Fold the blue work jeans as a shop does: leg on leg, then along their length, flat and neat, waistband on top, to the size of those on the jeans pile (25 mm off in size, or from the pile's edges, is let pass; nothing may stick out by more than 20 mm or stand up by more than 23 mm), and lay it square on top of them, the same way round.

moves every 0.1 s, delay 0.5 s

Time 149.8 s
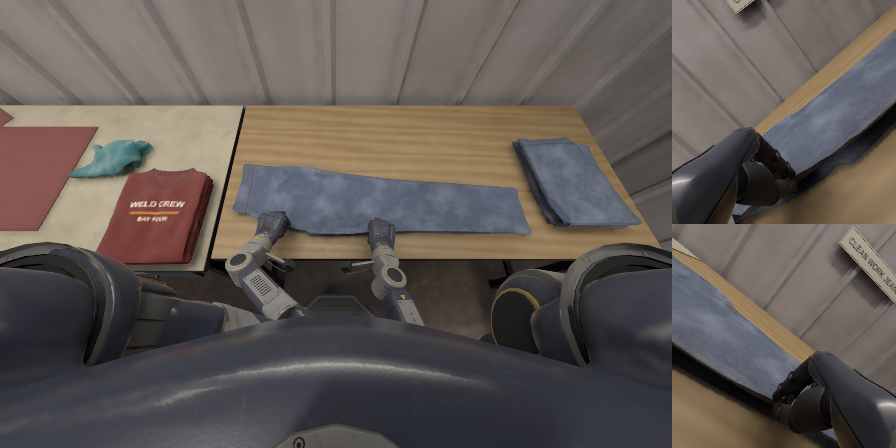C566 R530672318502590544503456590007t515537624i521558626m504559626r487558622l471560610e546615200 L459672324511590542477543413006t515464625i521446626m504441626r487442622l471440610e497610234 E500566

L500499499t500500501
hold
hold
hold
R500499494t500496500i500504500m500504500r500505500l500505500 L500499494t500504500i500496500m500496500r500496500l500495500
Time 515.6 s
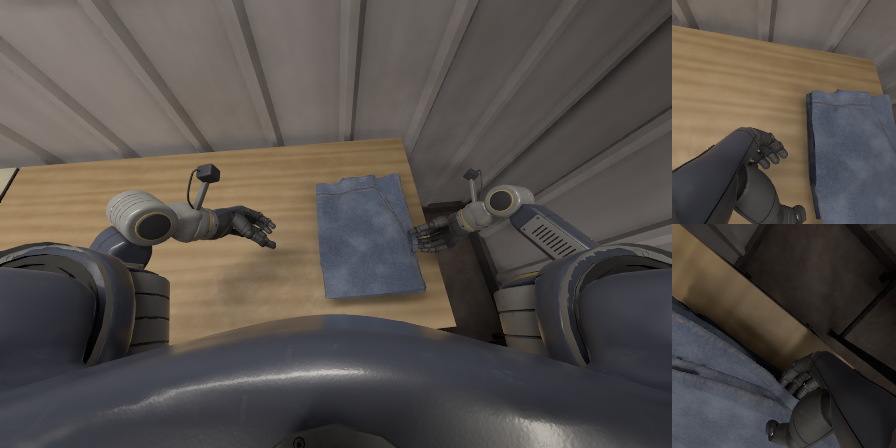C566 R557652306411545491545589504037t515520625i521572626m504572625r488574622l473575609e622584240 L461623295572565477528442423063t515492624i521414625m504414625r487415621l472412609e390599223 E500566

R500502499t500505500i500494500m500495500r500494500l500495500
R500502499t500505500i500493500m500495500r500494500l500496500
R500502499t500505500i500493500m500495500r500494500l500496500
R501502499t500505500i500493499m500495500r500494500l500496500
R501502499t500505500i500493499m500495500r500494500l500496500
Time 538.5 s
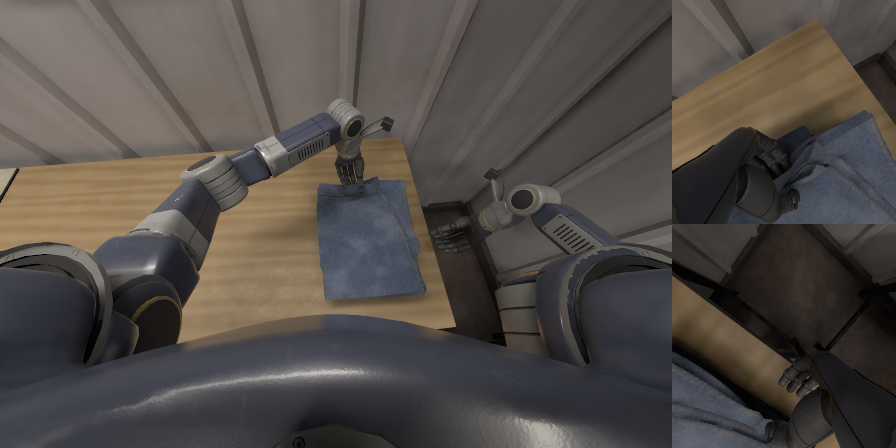C566 R573653306416554492554584505047t515516624i521578626m504578626r488578622l473580609e623579236 L518648345525580445512441420020t515472625i521437626m504437626r488436622l473433609e441592309 E500566

L498501501t500492499i500508499m500507499r500506499l500506500
Lt500491499i500509499m500508499r500505500l500506500
L499500499t499496499i499509498m500508499r500505500l500506500
Lt500489497i499506498m501505497r500506500l500506500
Lt501480494i499509497m501507496
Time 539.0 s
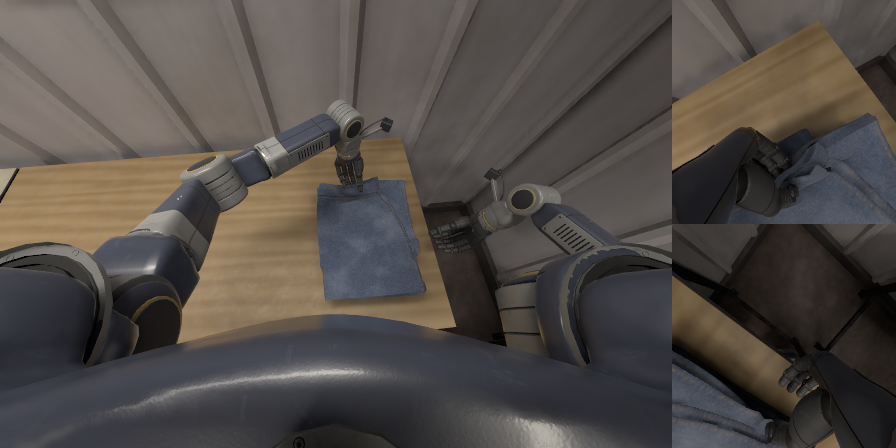C566 R573653306416554492554584505047t515516624i521578626m504578626r488578622l473580609e623579236 L518649347525580446512442419010t515468625i521442626m504443627r488443622l472440610e442592309 E500566

Lt502473491i499512495m501508495
Lt502474491i498514495
hold
hold
Lt502474491
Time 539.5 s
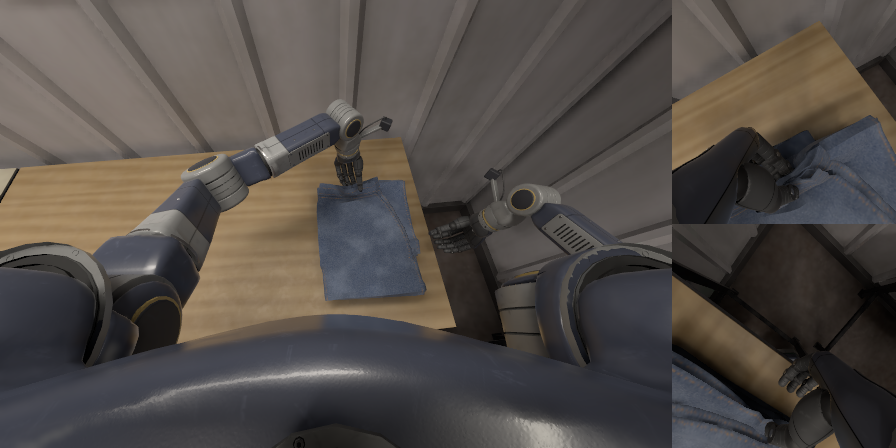C566 R573653306416554492554584505047t515516624i521578626m504578626r488578622l473580609e623579236 L518649347525580446512442419006t515468626i522447626m504448627r487450622l472450610e442592309 E500566

L499500498
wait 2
L498496498
L498491497
L498486497
L498482496
L499479493
L500478491
L500478490
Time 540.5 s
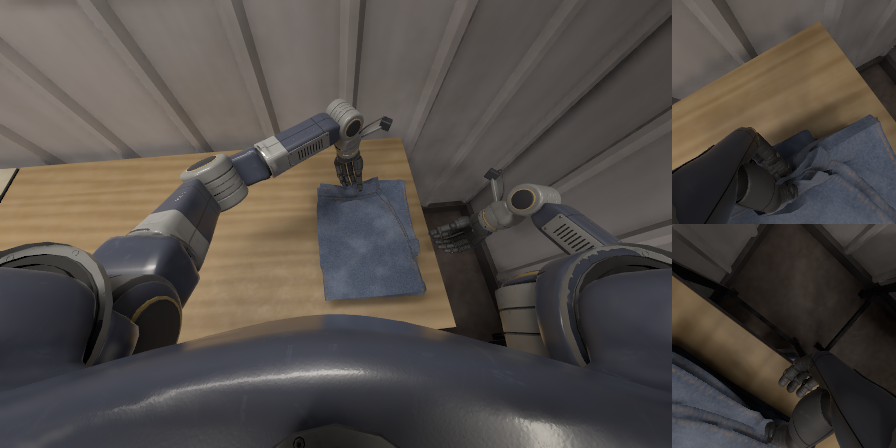C566 R573653306416554492554584505047t515516624i521578626m504578626r488578622l473580609e623579236 L518647347525580446512442419004t515467626i521449626m504447627r487451622l472451610e441592309 E500566

L500479489e497491504
L500480487500500501500
L500480485501500501500
L500480484
L500481485501500500500
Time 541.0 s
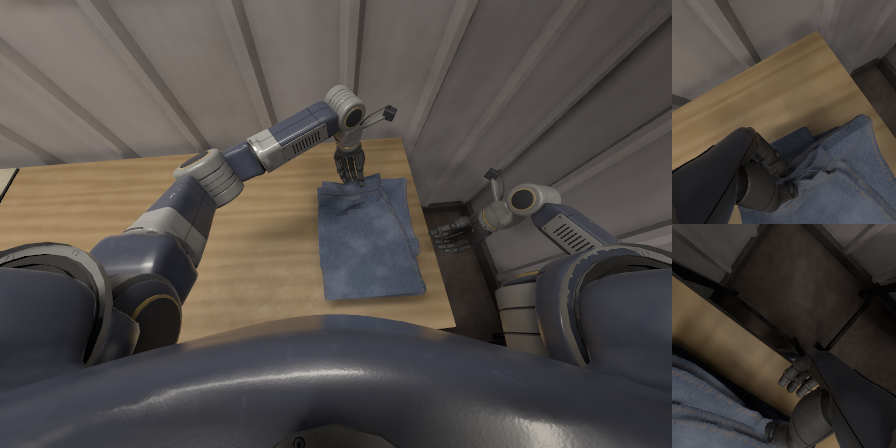C566 R573653306416554492554584505047t515516624i521578626m504578626r488578622l473580609e623579236 L518637343525580446512442419004t515467626i521449626m504447627r487452622l472451610e439590310 E500566

L500481484
L500481484501500500500
L500482484502500500500
L501482483
L501482483501501500500
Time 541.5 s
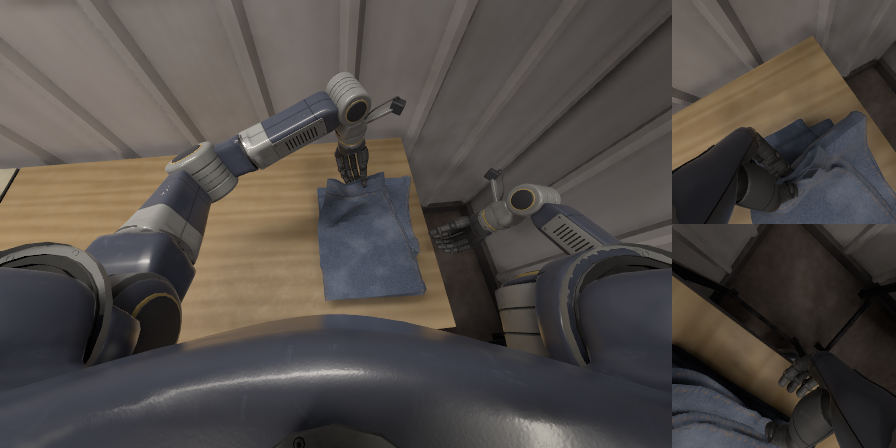C566 R573653306416554492554584505047t515516624i521578626m504578626r488578622l473580609e623579236 L519626336525582448512444418004t515467626i521449626m504447627r487452622l472451610e437587312 E500566

L500482482501501500500e501492504
L500482482501500500500e501491504
L501482483502500500500e501487505
L501482483e500481507
L500483482501500501500e499477508
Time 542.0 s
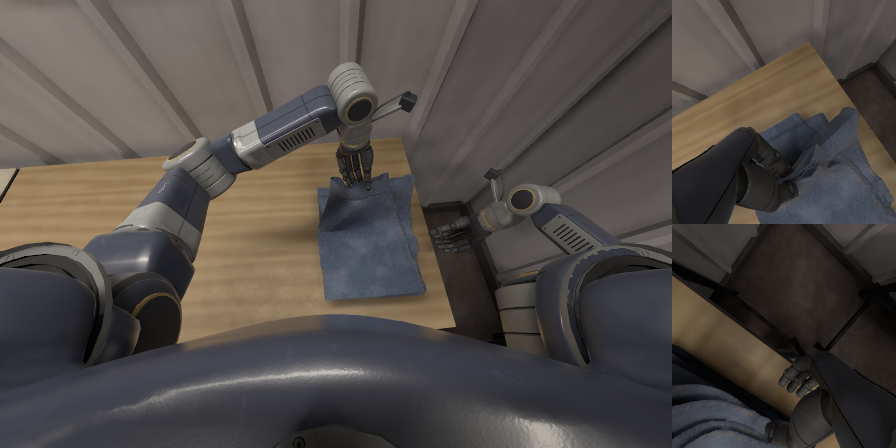C566 R573653306416554492554584505047t515516624i521578626m504578626r488578622l473580609e623579236 L519617327524583450512446417004t515467626i521449626m504447627r487452622l472451610e437585312 E500566

L500483482502500500500e499476507
L501483482502500500500e501476506
L500482482e500473506
L500482482501500500500e501473505
L501482483502500500500e502473504
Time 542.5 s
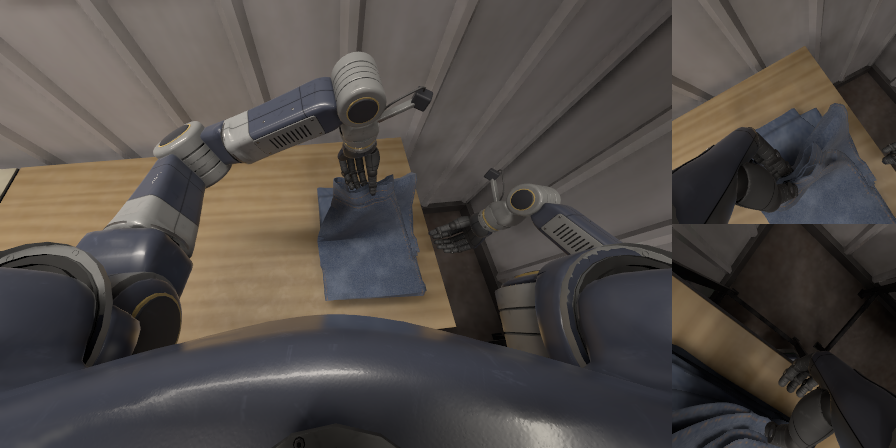C566 R573653306416554492554584505047t515516624i521578626m504578626r488578622l473580609e623579236 L520607318524585453513449415004t515467626i521449626m504447627r487452622l472451610e437576316 E500566

L501483482502501500500e503471503
L500483482e504472502
L500482482501500500500e505471500
L500483482502500500500e506471499
L500483481502500501500e508476499
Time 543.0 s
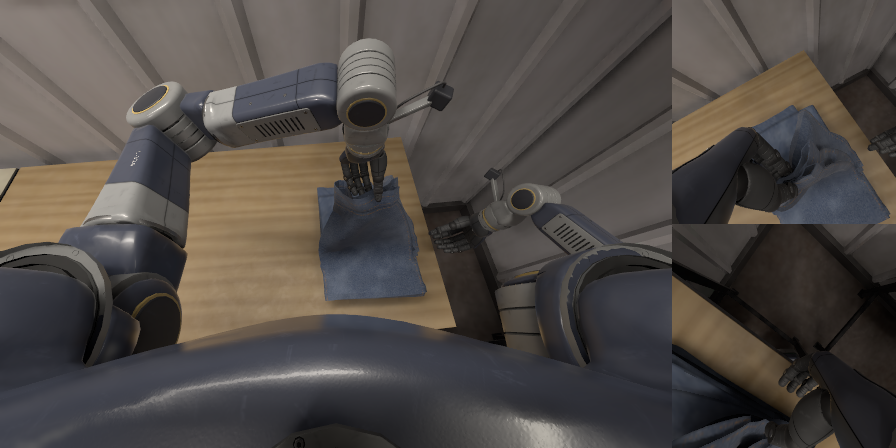C566 R573652306416554492554584505047t515516624i521578626m504578626r488578622l473580609e623579236 L521597308524587457513453413004t515467626i521449626m504447627r487452622l472451610e438561319 E500566

L501483481e509477498
L501483482501500500500e506476497
L500485483502500500500e506480497
L500487484e508488498
L500489487501500500500e508491498
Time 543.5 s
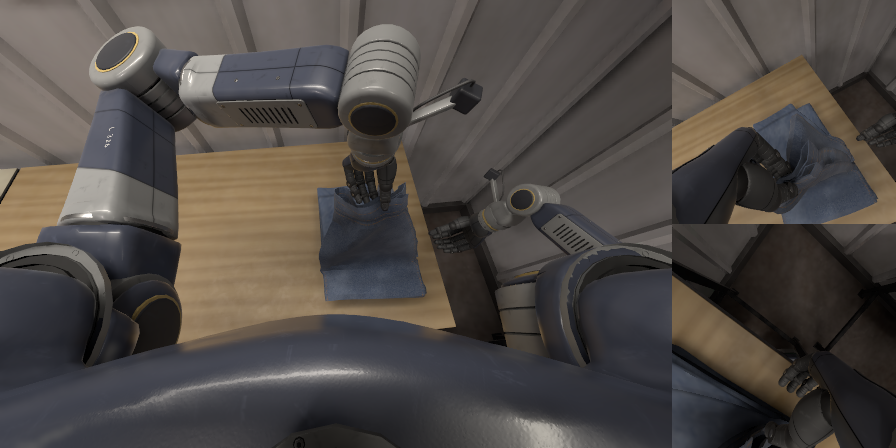C566 R573653306416554492554584505047t515516624i521578626m504578626r488578622l473580609e623579236 L522590299523589460513456411004t515466626i521448626m504447627r487452622l472451610e441546319 E500566

L500491491e505494499
L499495495e502499500
hold
hold
hold
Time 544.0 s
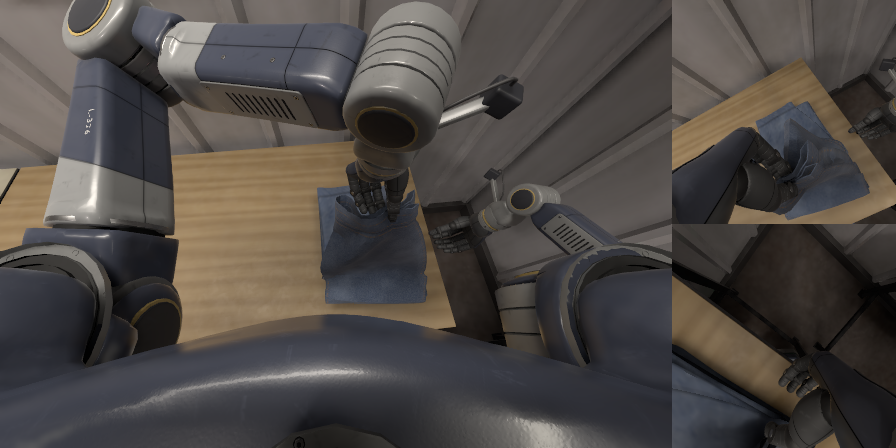C566 R573653306416554492554584505047t515516624i521578626m504578626r488578622l473580609e623579236 L523583291522590463513459410004t515466626i521448626m504447627r487452622l472451610e445537317 E500566

hold
hold
hold
hold
hold
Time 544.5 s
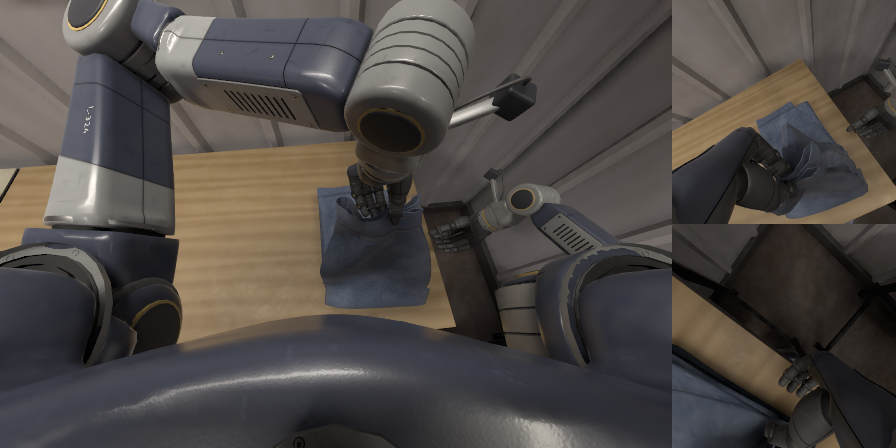C566 R573653306416554492554584505047t515516624i521578626m504578626r488578622l473580609e623579236 L523582290522590462513459410004t515466626i521448626m504447627r487452622l472451610e446536317 E500566

hold
hold
hold
hold
hold
